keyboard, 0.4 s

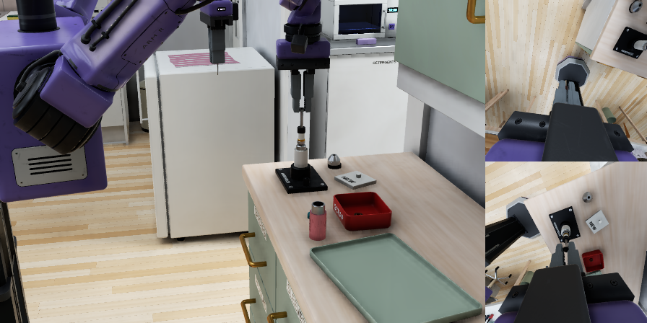R 108 307 1084, 1 100 0, 100 -1 2, 11. L -59 250 1271, 0 100 0, 29 0 -96, 5. Base. Camera 467, -1 36 93, 100 2 0

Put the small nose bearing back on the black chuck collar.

R> f5 q44 x11 L> x5
